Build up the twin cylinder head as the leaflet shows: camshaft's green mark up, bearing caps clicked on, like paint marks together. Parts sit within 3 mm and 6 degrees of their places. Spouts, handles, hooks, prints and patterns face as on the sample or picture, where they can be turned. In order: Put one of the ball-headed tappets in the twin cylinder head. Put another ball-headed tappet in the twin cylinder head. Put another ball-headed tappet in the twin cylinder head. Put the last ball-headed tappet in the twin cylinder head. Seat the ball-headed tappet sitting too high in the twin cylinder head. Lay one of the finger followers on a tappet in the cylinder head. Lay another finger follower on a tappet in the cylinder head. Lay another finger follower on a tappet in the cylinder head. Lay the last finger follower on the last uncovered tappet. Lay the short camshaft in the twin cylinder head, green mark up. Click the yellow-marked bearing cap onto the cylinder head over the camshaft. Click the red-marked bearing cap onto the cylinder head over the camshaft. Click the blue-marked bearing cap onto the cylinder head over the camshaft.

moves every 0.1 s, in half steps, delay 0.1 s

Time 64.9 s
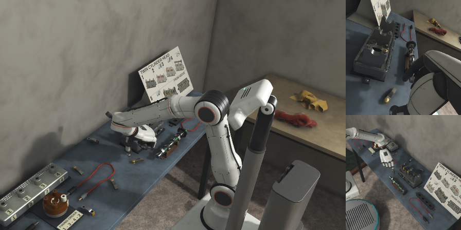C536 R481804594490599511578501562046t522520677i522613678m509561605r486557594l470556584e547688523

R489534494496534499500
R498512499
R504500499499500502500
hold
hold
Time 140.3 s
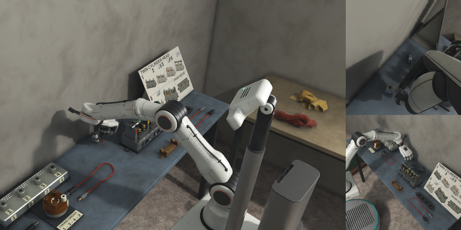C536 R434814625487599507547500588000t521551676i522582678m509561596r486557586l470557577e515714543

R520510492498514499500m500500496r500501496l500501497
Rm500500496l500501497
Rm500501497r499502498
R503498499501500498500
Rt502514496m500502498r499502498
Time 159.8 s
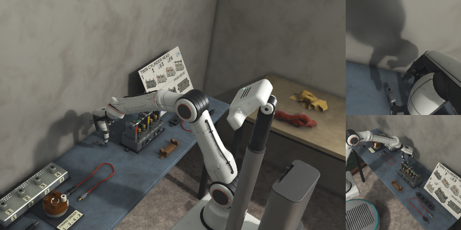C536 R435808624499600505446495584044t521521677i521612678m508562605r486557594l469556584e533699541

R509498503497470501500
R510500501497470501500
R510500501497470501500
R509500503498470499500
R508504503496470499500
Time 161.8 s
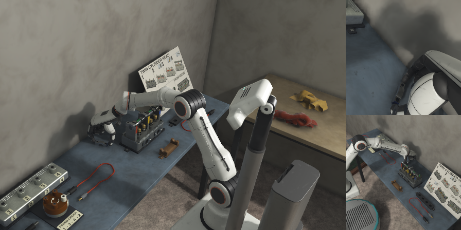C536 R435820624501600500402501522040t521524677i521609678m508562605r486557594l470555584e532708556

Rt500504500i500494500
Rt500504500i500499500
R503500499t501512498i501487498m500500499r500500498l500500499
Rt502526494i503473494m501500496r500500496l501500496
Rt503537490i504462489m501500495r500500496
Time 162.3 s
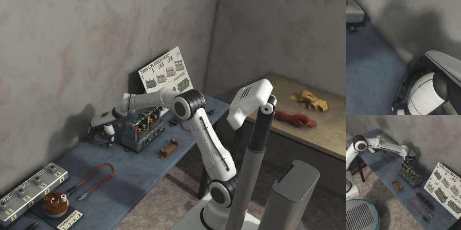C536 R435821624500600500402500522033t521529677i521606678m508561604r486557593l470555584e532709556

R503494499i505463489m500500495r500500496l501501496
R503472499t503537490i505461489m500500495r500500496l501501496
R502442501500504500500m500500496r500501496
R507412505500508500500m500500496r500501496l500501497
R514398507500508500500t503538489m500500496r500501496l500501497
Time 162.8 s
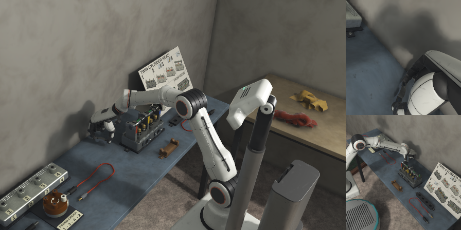C536 R435813624500600500403500524032t521529677i520604678m509562596r486557586l470556577e533707555

R524392515500508500500
R533396522498510499500m500501496r500501496l500501497
R546408531498510499500
R562420541500510500500
R576436550500510500500m500502498r499502499l500501499
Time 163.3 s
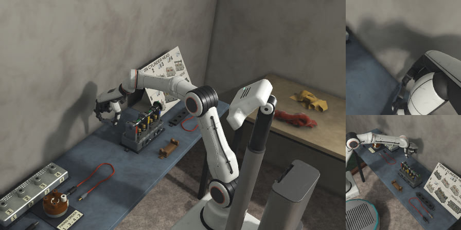C536 R444787630500600500405500533032t521530677i520604678m509563590r486558581l469558573e542698549

R583452554499510497500
R588470556499510497500
R590482557501510498500r500502499
R591490560500510500500
R591496560500510500500
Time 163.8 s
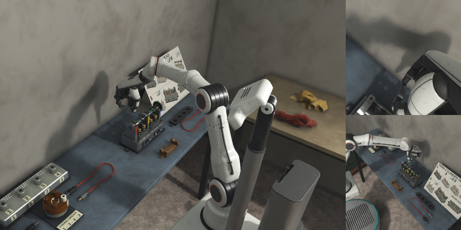C536 R467778645500600500409500542033t521530677i520604678m509564589r486561580l469559572e551695549

R592504558501510498500
R590508557501510498500
R592512558501510498500
R588518556501510498500
R570526543501508498500
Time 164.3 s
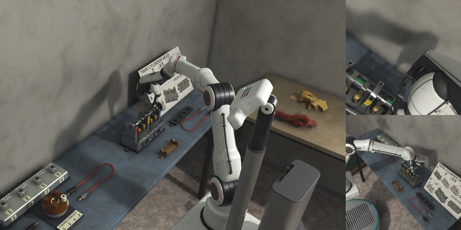C536 R492780662499600499413500550033t521530677i520604678m509564589r486561580l469559572e558696554

R549530530501506498500t502537489
R523518512
R508504501
hold
hold
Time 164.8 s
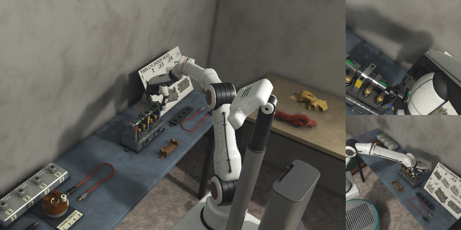C536 R500785667500600499415500553033t521530676i520604678m509564589r486561580l469559572e561698558

R499498497
hold
R499498497
R498496495
hold
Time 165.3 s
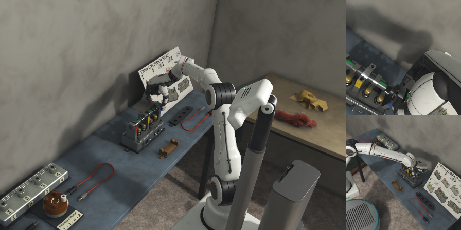C536 R500785667500600500415500553033t521530676i520604678m509564589r486561580l469559572e561698558

hold
hold
R500508500
R499516502t501537490
R500520500
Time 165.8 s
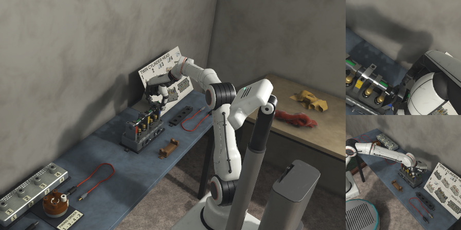C536 R500786667500600500415501553033t521530676i520604678m509564589r486561580l469559572e561698558

R503516499502498501500
R503516497
R503518497
R503520497
hold
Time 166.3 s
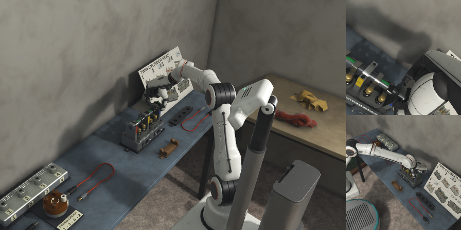C536 R500789667500600501415499553033t520530676i520604678m509564589r486561580l469559572e560699559

hold
R503524497498500499500t505537489
R503530497
R501530496
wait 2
R501512498
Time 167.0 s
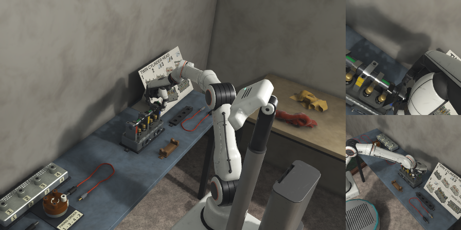C536 R500789667499600501415499553033t520530676i520604678m509564589r486561580l469559572e560699559

R501500498
R501494498
R503492499
R503492499
hold
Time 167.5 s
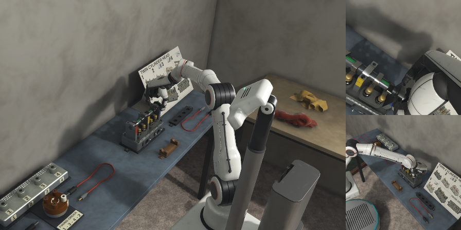C536 R500789668500600500415500553033t521530676i520604678m509564589r486561580l469559572e560699559

hold
R501494498t502519496i503481496
Rt500499500i500499500
Ri500501500
Rt500499500i500501500
Rt500499500i500502500
R501492496t500498500i500502500
R501470496t500494500i500505500m500498506r500497504l501498504
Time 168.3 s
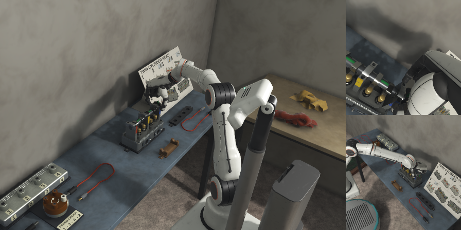C536 R500788668500600500415500553038t521527676i520607678m509564589r486561580l469559572e560699559

R503444491t500496500i500503500m500499508r500496505l500498505
R514428471t500493500i501507500m500499508r500498508
R525426452500502500500t500493500i501507500m500500508r500499505l501498507
R527446448i501505500m500499507l501499506
R522470457m500499506r500500503l501499506
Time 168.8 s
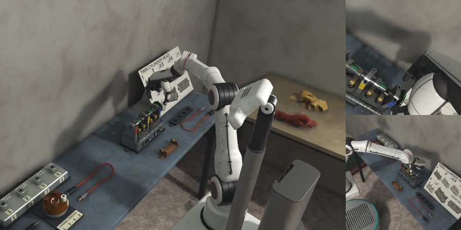C536 R503774662500600501415499553049t521519676i521615678m509563599r486558587l469556579e563693551

R511490474r500500503
Rm500500502r500500503
Rr500500503
R501500498
hold
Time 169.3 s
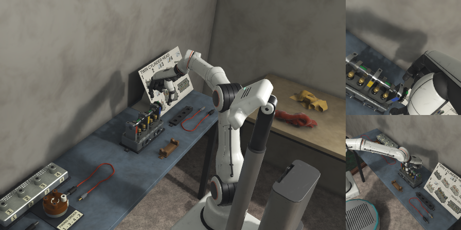C536 R505771657500600500416500554053t521515676i521617678m509562605r486557592l470555584e565690545

hold
Rr500500501
R503498497
hold
hold
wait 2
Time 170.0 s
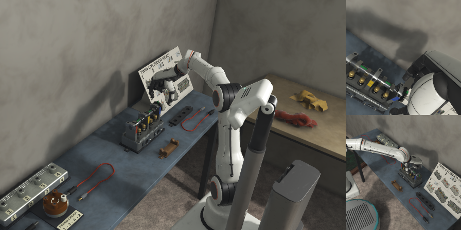C536 R506771656500600500416500554053t521515676i521617678m509562605r486557594l470555584e565690545

hold
hold
hold
hold
hold
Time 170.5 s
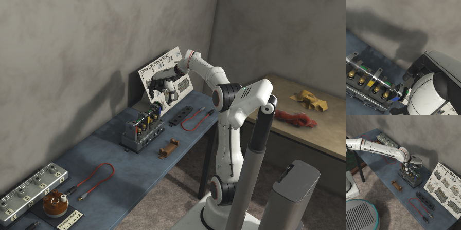C536 R506771656500600500416500554053t521515676i521617678m509562605r486557594l470555584e565690545

hold
hold
hold
hold
hold
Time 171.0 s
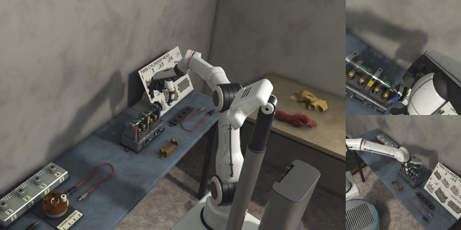C536 R506771656500600500416500554053t521515676i521617678m509562605r486557594l470555584e565690545

done
